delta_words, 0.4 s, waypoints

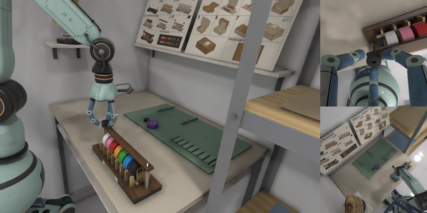R -174 332 641, 0 100 0, -16 0 -99, 37, tips 0 -26 146, 23 13 146, -23 13 147. Base. Camera 450, 3 37 93, 100 -8 0

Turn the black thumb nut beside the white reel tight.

R right 0 ccw 56t500500500i499500500m500500500 B500500500
